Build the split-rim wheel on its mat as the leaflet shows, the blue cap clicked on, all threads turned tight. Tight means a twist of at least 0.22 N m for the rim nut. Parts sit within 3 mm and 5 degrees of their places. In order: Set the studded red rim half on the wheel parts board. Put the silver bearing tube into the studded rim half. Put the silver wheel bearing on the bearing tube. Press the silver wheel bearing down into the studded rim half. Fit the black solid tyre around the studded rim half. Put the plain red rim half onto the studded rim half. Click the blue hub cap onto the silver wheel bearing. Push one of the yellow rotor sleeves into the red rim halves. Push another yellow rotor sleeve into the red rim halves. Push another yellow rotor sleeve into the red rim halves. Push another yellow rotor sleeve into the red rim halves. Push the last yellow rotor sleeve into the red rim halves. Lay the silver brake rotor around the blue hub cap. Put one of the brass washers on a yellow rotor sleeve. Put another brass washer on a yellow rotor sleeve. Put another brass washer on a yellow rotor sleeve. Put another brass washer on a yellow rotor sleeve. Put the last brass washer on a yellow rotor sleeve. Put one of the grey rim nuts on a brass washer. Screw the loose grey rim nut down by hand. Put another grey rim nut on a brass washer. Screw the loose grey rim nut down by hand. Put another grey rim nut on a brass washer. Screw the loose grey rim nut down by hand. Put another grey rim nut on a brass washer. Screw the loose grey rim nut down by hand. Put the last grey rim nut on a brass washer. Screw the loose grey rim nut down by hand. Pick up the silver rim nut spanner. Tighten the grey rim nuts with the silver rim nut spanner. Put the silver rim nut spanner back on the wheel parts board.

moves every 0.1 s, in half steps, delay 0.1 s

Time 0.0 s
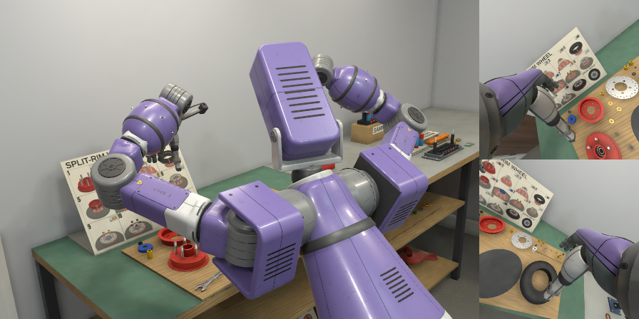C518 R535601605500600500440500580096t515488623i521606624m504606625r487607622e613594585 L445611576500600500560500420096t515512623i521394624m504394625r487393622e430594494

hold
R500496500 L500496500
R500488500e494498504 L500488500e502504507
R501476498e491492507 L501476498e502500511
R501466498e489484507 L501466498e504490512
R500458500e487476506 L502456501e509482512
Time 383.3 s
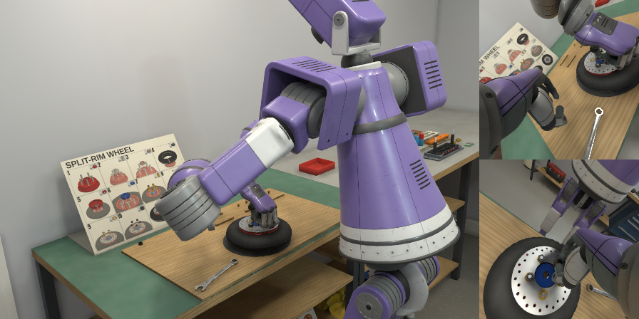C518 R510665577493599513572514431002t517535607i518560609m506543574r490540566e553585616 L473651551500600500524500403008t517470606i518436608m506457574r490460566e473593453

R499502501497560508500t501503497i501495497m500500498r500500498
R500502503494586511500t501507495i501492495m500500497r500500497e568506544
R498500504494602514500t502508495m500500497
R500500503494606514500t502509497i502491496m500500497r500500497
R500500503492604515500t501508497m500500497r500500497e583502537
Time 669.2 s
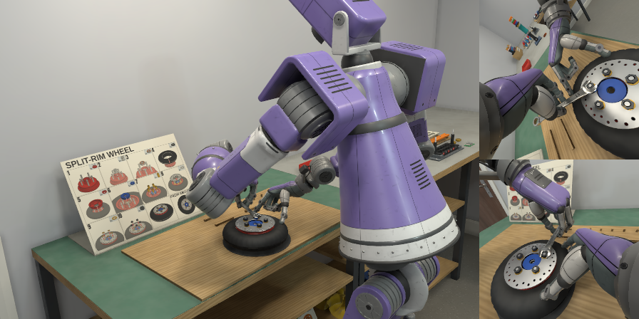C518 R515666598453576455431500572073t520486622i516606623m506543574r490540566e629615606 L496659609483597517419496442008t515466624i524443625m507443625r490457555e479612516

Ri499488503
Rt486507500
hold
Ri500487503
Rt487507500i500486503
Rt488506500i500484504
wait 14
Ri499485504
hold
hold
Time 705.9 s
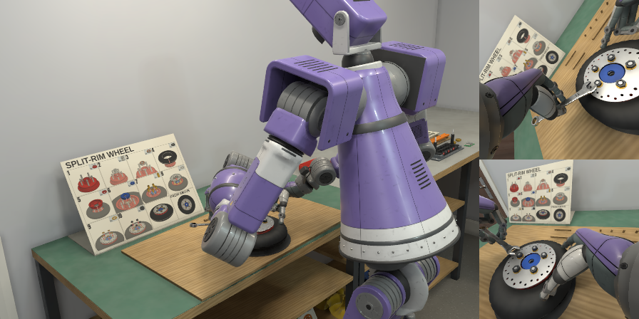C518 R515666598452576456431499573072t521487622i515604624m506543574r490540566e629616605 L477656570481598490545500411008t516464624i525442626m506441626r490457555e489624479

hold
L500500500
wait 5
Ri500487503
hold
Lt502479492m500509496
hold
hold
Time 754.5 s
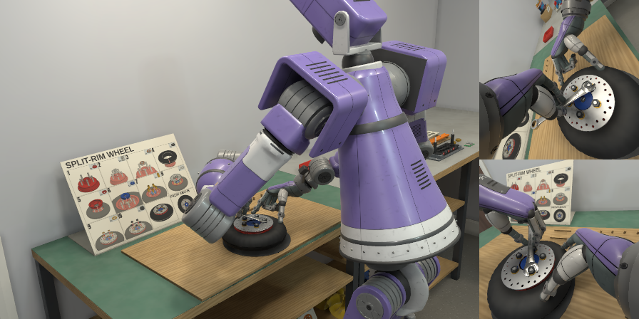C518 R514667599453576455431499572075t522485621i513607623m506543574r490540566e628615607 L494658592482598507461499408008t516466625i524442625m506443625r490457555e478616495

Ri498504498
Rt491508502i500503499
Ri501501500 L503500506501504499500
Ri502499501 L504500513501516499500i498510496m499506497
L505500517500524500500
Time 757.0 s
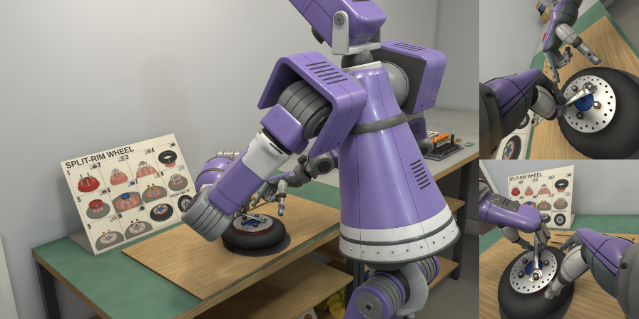C518 R514658599454577455430500572067t513489623i516601625m506543574r490540566e628613609 L494658593482598507462500408008t515465624i524442625m506442625r490457555e478616495

L499502496500494500500
Rt502499500 L497500494500494500500
L493500495
L489496500499498499500
L483492502
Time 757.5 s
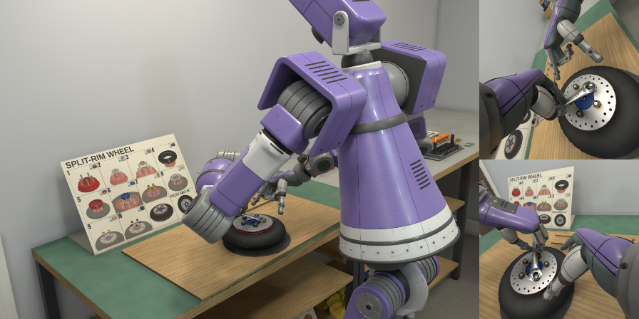C518 R514658599454577455430500572069t515488623i516601625m506543574r490540566e628613610 L492658592482598506466500406008t514465624i524442625m506442625r490457555e478616494

L482484501
L489472500
L494466500
L497476500t504480492m500510496
hold
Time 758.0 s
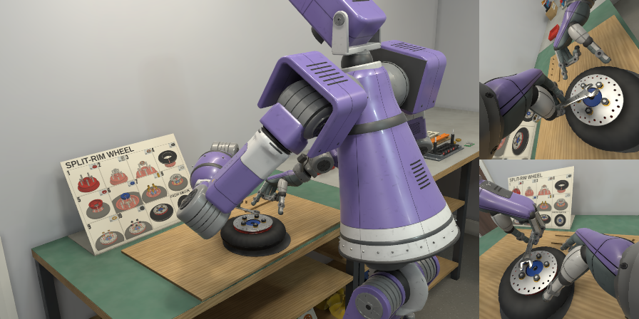C518 R514658599454577455430500572069t515488623i516601625m506543574r490540566e628613610 L489651592483598506466500406008t513465624i524443625m506440626r490457555e475614495

hold
Rt500501500i499500500 L499502490500508500500
Rt500506501i499495500 L497502479499520499500
Rt500511501i500490500 L493502469499530499500
R499500499501500499500t500514501i500490498 L490502463497534497500
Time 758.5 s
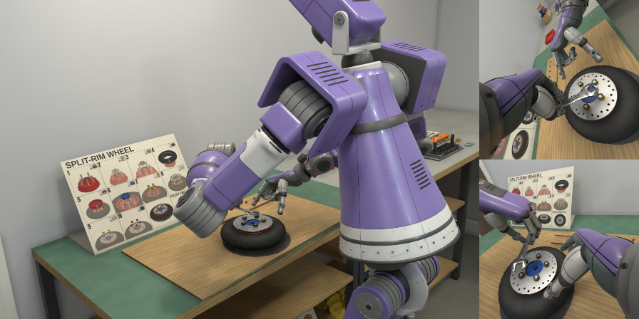C518 R514658599454577455430500572060t515494624i515595626m506543574r490540566e628613610 L489652588484598507454499411008t513465624i524443625m507440626r490457555e473611492

R494500497503498494500t500513496i500490491 L490502460499538496500t505480492
R487498495506494489500t500512490i500488484 L490500460499538496500
R478498493512490481500t501512483i501489484e454496524 L490500460497538497500
R472496490515486475500t501509486i502490490e438498527 L492502461497538497500
R468496489518484472500t501511491i502490497e427502524 L490502460496538496500
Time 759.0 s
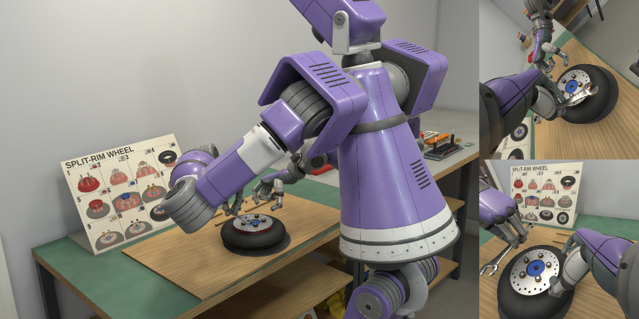C518 R511658598467585459426504567030t516514609i516576608m506543574r490540566e620613613 L486652578490599510427499432008t515465624i524442625m507441626r490457555e469605485

R468498486520482471500t500511497i501489500 L492504459496538496500
R465494486521480473500t501511499i500495500 L490500460496538498500
R465496486521480473500t501509500i501495500 L492502461496538498500
R465496486524480473500t500498500i501498499 L490502460496538498500
R467498485524480475500t499494500i500498500 L490502460496538498500
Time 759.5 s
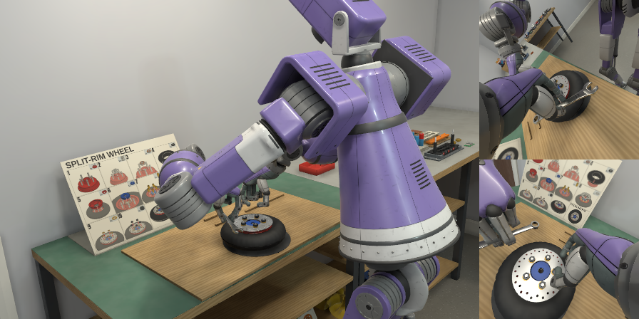C518 R503658595496596473417512555012t517527607i518566608m506543574r490540566e598613617 L484652567496599510408500461008t515465624i524442625m507441626r490457555e466602483

R468500486522482477500t500499500i500499500 L490502460496538498500
R472508488519484480500 L493502460496538498500
R482520492515488486500t501504500i500499500 L493502460496538498500
R492530494507494493500t501504500 L492502461494538500500
R499522499t500504498i500495498m500500499r500500499 L492502461494538500500
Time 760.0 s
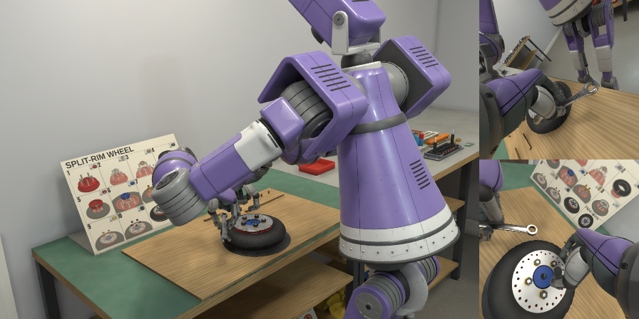C518 R498661593513598489413517547012t517527607i518565608m506543574r490540566e583612615 L482653556500600507400500495008t515465624i524442625m507441626r490457555e465600484

R500508500t500501500i500499500m500500501r500500501 L492500461496538501500t505480493m498510495
Rt500501499i500498499m500501500r500500501 L492500461496538501500
Rt500500501i500502501m500500501r500500501 L492502461496536501500
L493502460496538501500
L493502460496538501500t503479492i497511496m500508497
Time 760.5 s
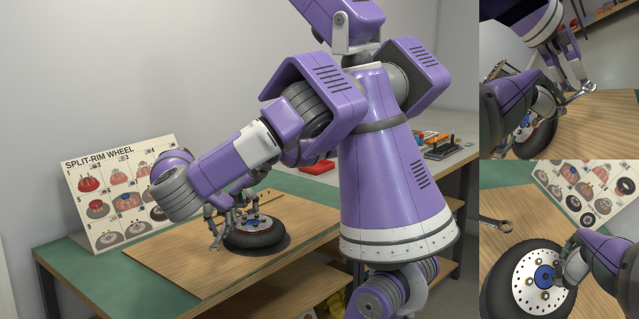C518 R497662593513598489413517547009t518530606i518564608m506543574r490540566e583613614 L480653546501600504404500529008t516466624i524442625m505443625r490457555e464598483

L493502463496538501500
L493508463496536501500
L493528466496532501500
L495550472496526501500e504506502
L496564481499516501500t501479492i498512495
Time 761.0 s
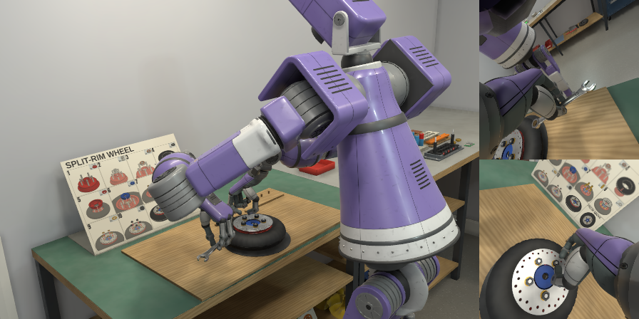C518 R498662593513598488413517547009t518530607i518564608m506543574r490540566e584613614 L479659536501600500418500557008t516465624i523442626m506443625r490457555e464598483

L499566493499508501500
L500558497
L500540500
L500528500
L500520500
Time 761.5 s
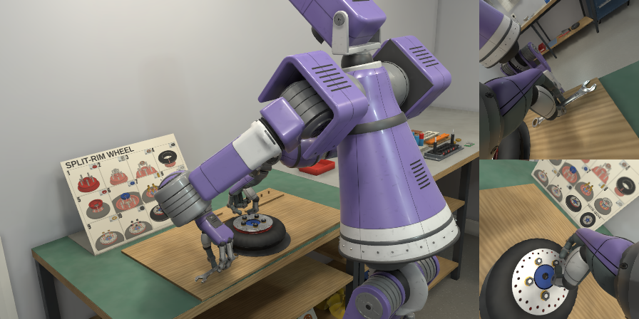C518 R498662593513598488413517547009t518530607i518564608m506543574r490540566e584613614 L478672535500600499420500560008t515465624i523442625m506442625r490457555e467602485

L500510500
hold
hold
L500500500t501484495i499509497m500506497
Lt500495498i500503499m500502499
Lt500501500i500499500m500499500
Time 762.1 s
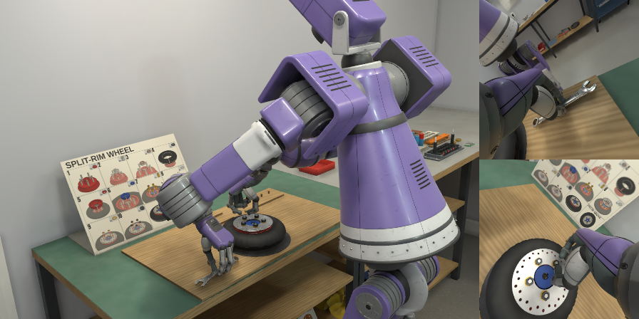C518 R498662593513598488413517547009t518530607i518564608m506543574r490540566e584613614 L478674535500600500420500560009t515466624i524442625m506442625r490457555e467603486

Lt500501500i499498500m500499500
Lt500501500i499498500m500498500
Lt500502500i500498500m500498500
Lt500505500i501494500m500493500r500502504
Lr500503506
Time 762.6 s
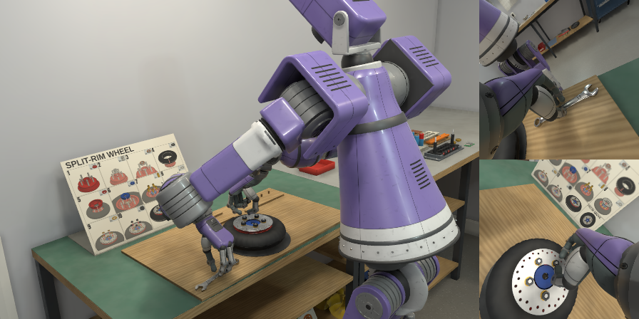C518 R498662593513598488413517547009t518530607i518564608m506543574r490540566e584613614 L478674535500600500420500560016t515469624i523438625m506438626r490457556e467603486

Lr500503507
Lr500501506
Lr500500504
R497504500500498500500 Lr500500503
R496510498500496500500
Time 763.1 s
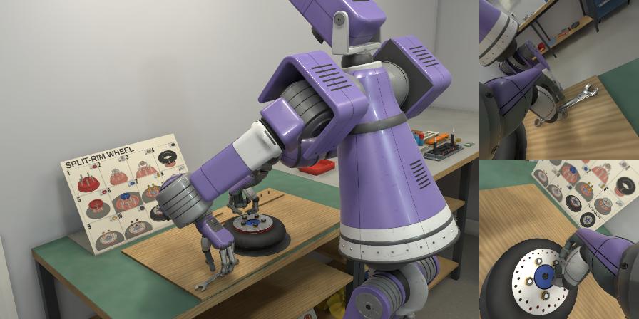C518 R497662593513598489413517546009t518530607i518564608m506543574r490540566e583613614 L478674535500600500420500560023t515472624i524434625m506434626r490460565e467603486

R499514499
R500516500
L500504500
L500506500
L500508500
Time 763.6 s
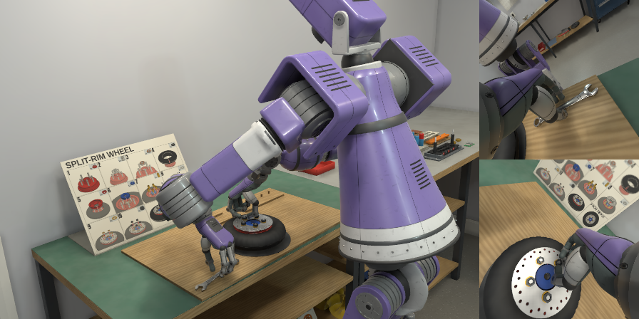C518 R497665593514598489412517545009t518530607i518564608m506543574r490540566e583613613 L478674535500600500420500560023t515472624i524434625m506434626r490460566e467603486

L500508500
R500500500
L500502500
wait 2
Rt500505500i500495500
hold
Ri500495500
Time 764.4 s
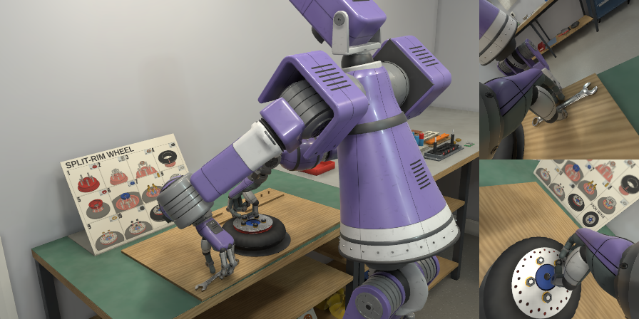C518 R497665593514598489412517545006t518532607i518562608m506543574r490540566e584613613 L478675535500600500420500560023t515472624i524434625m506434626r490460566e467603486

Rt500502500i501495500
Rt500497500i501495500
Ri500499500
Rt501504497i501495496m500500499r500500499
Rt501511494i502490493m500500497r500500497
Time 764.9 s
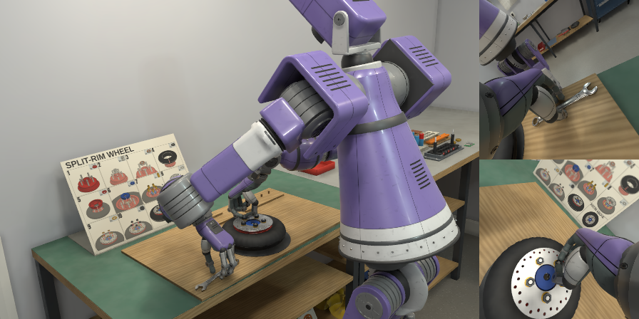C518 R497665593513598489412517545004t518532607i519558608m506543574r490540566e583613614 L478675535500600500420500560023t515472624i524434625m506434626r490460566e467603486

Rt502515492i503486491
Rm500500497r500500497
Rt501515492i503485491m500500497r500500497 Lt500501500
Rm500500497
R503500497m500500497r500500497
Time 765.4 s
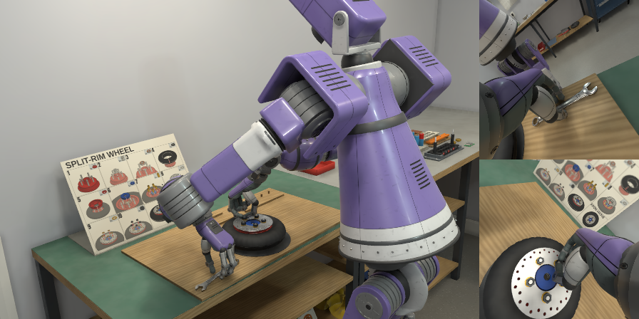C518 R497665593513598489412517545001t518534606i518558608m506543570r490540562e583613614 L478675535500600500420500560023t515472624i524434625m506434626r490460566e467603486

R506500495m500500497r500500497
R510502491 Lm501501500
R515502486m500500497r500501497
R516502485
R513502485 Lt501501501
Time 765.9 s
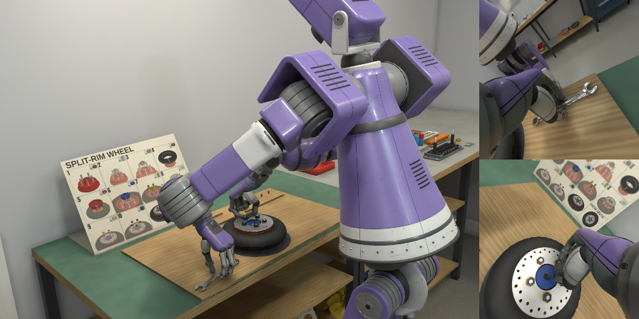C518 R498665592513599489413517545001t517535606i518559609m506543565r490541557e585614613 L478675535500600499420500560022t515472624i524434625m507435625r490460566e467603486

Ri504483490m500501498r500501499
R503502494
hold
Lt500502500m499499500
hold
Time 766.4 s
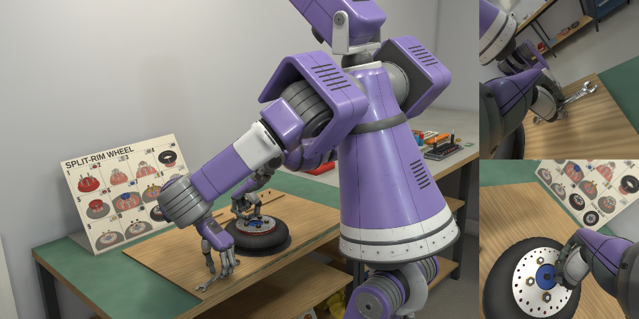C518 R499665591513598489412517545001t518535606i518558609m506544563r490542556e585614613 L478675535500600500420500560022t515471625i524434625m507435625r490460566e467603486

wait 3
L500504500
L500508500t499502500
L500512500
L500516500
R503502497 Lm501501500
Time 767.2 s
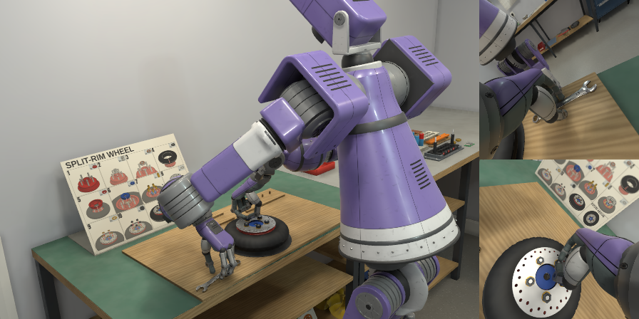C518 R499665591513598489412517545001t518535606i518558609m506544563r490542556e585614613 L478676535500600500420500560023t516472624i524434625m506434625r490460566e467603486

R506502495
R507502493 Lt500498500i500501500m500502500
R506502492 Lt500493499i499504499m500504499r500499498
R503502494 Lt500488497i499507498m499506498r500500497
L501516499
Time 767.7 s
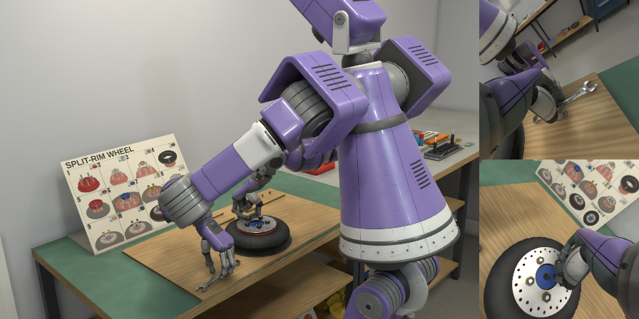C518 R500665590513599489413517545001t518535606i518558609m506544563r490542556e586614613 L478676536500600499420500560020t516471624i524434625m506436625r490460565e467604487

R500502497 Lt500492498i500504499m500502499r500500497
Re498496504 Lt500496500i500500501m500499501r500500497
Lt500500501i500498501m500498501
Lt499502501m500498501r500499497
Lr500499499
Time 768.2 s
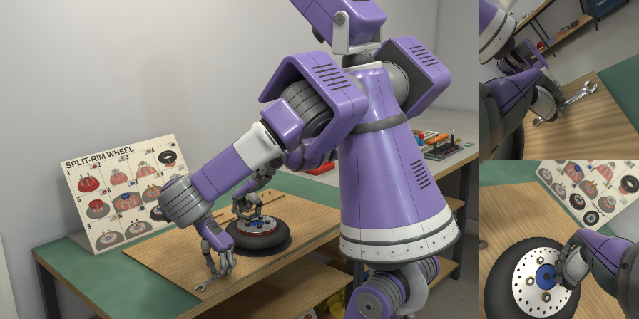C518 R500665590513598489412517545001t518535606i518558609m506544563r490542556e585614614 L478676536499600500420499560010t516466623i523441624m506439624r490460560e467604486

R503502494 Li501497501r500499500
R505502493 Lt499503501r500500502
Lm500498501r500500503
R503502494
Lr500500502
hold
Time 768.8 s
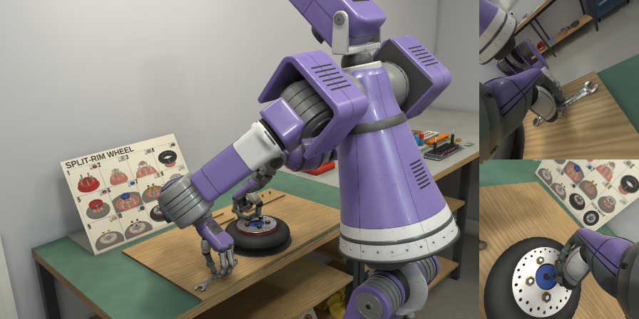C518 R500665590513598489413517545001t518535606i518558609m506544563r490542556e586614614 L478676536499600500420499560011t516466623i523440624m506439624r490459563e467604486

Lt499504501r500501501
hold
Lr500500501
R505502493 Lt499504502
R506502492 Li500496502
R505502490
R505502490 Lt499505501i500495501m500496501
Lt499504501i501497501m500499501
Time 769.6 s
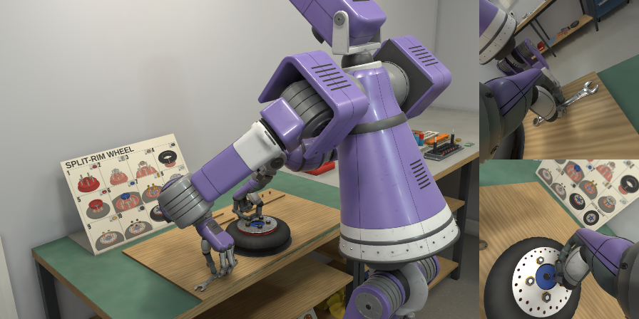C518 R501665590513599489413517546001t518535606i518558609m506544563r490542556e586614614 L478676536499600500420500560012t516466623i523440624m506438624r490459564e467604486

hold
R500502497 Lt499505501i501495501m500497501
R497502500
hold
hold
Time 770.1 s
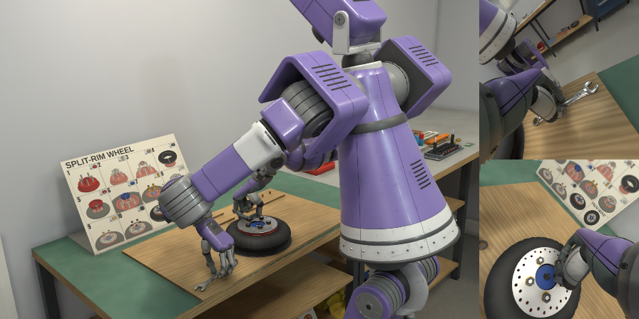C518 R501665590513598489412517545002t518534607i518557609m506544563r490542556e586614614 L478676536499600500420500560013t516467623i523439624m506437624r490459564e467604486

hold
R497502503
R496502504
R494502505
hold
R494502505
hold
R497502503
R499502501
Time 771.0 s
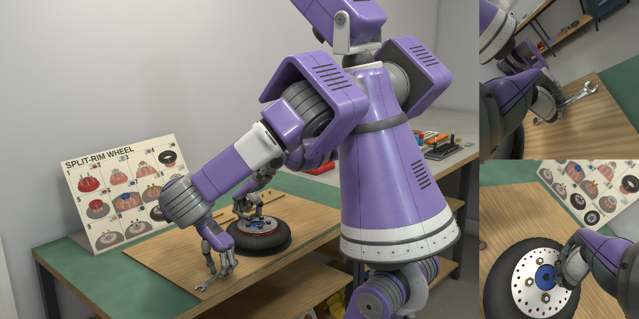C518 R500665590514598489412517545002t518533607i518557609m506544563r490542556e585614614 L478676536499600500420499560014t516467623i523439624m506437624r490459564e467604486

R500502500
hold
Lt499503501
hold
R497502500
R497502503 Lr500500499
R496502504
R494502505
R493502507
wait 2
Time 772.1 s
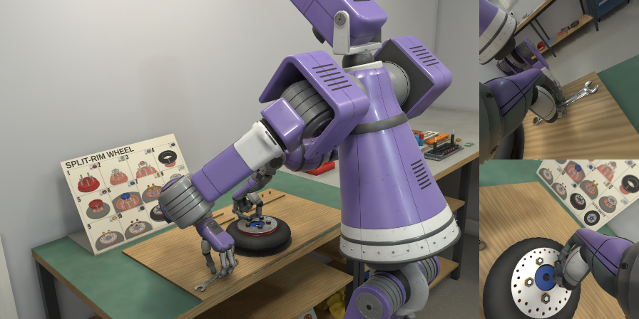C518 R500665590514598488412517545002t518533607i518556609m506544563r490542556e585614614 L478676536499600500420499560014t516467623i523439624m506437624r490459563e467604486

R493502507 Lm500498501
R491502508
hold
Lt499502501
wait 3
R491502508t501517490i503487491m500501500r500501500 Lt499503501
hold
hold
R490504509
R488504511 Lr500500501
Lt499503501
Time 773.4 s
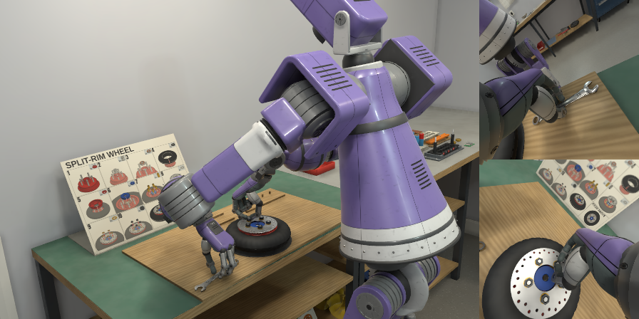C518 R500665590514598488412518545003t518532608i519555608m506545563r490543556e585614614 L478676536499600500420499560014t516467623i523439624m506437624r490459563e467604486

hold
hold
hold
R500502503
R504502499
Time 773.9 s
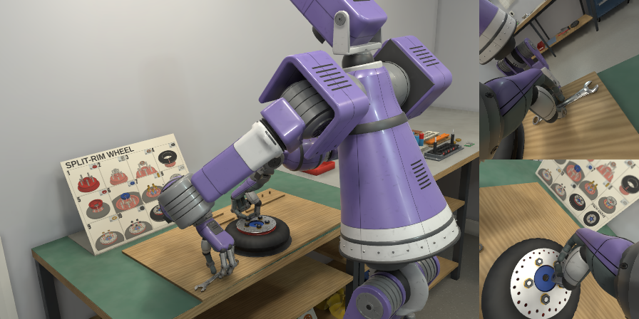C518 R499665591514598488412517545003t518532608i519555608m506545563r490543556e585614614 L478676536499600500420499560014t516467623i523439624m506437624r490459564e467604486

R507504493t501517489
R509504492 Lt499503501r500500499
R510504491
hold
R506502492
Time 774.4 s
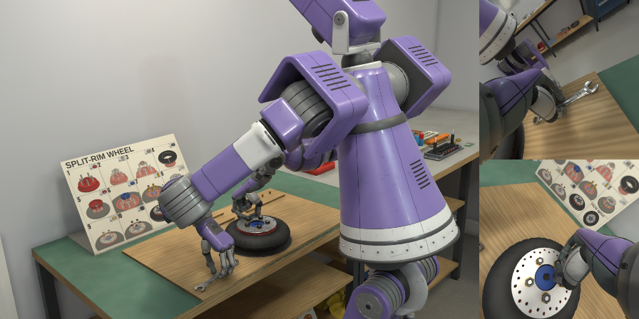C518 R500665590513599489412517545002t518534607i518557608m506545563r490543556e586614613 L478676536500600500420500560014t516467623i523438624m506436624r490459563e467604486

hold
R502502496
R499502499
hold
hold
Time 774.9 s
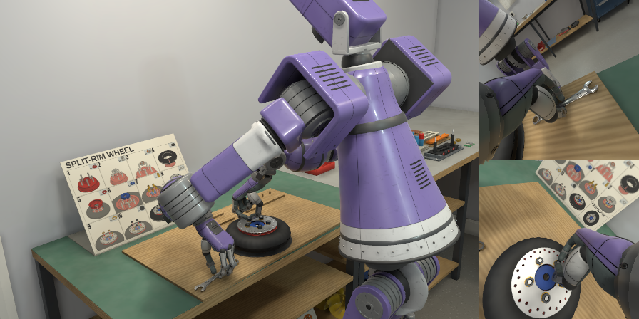C518 R500665590513598489413517545002t518534607i518557608m506545563r490543556e586614613 L478676536500600500420500560014t516467623i523438624m506437624r490459563e467604486

Rt500509495i501493496
Rt501500500i500499500
Rt500499500i500501500
Rt500498500i500502500
Rt500497500i500503500
Rt500496500i500503500
Rt500495500i499506500m500499504r500498504
Rt499498500m500500506r500499505
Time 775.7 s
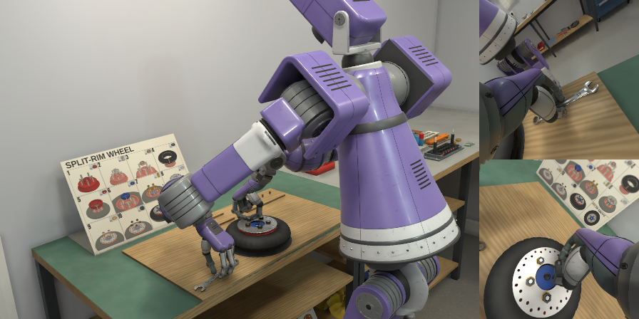C518 R500665590514598489412517545008t518530607i518560608m506545563r490543556e586614613 L478676536499600500420500560014t516467623i523438624m506437624r490459563e467604486

Rm500500506r500499505
Rm500500506r500499505
Rm500499505r500499505 L501506499
Rm500500502r500499504 L501492499
R499492501m500500502 L501476499
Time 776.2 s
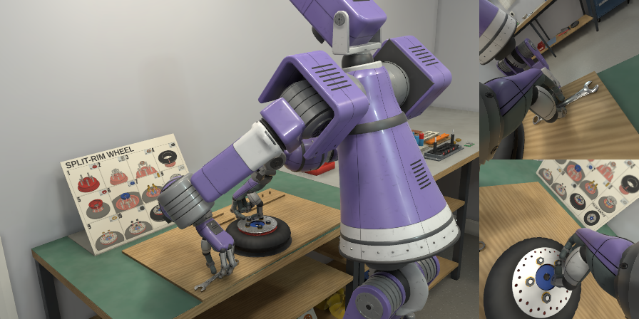C518 R500665590514598489412517545011t517529607i517565608m506544572r490541565e586614613 L478676536500600500420500560016t516468623i524437624m506436624r490459563e467604486

R501474501 L500462500t499503501i500498501m501498501r500501503
R517462509501498501500 L500448500t500503501
R540464526503494503500 L500436500
R565470544505490506500e576468541 L500428500
R586480554507488507500e604460542 L501428499500500500500e482468489
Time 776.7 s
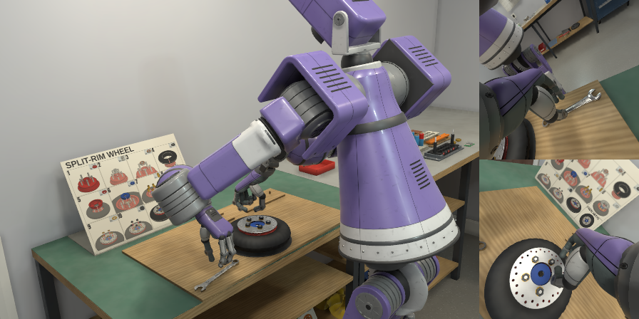C518 R505657593512599491411515543011t517529607i517565608m506544574r490540566e594610619 L478663535500600500420500560023t515472624i524434626m507434626r490460566e464598483

R592484559505486509500e619452534 L501442499e480462494
R595486562505486509500e626444525 L500458500e485468498
R594486560505486509500e624434516 L500474500
R588488554505488509500e611428509
R573488547505490509500
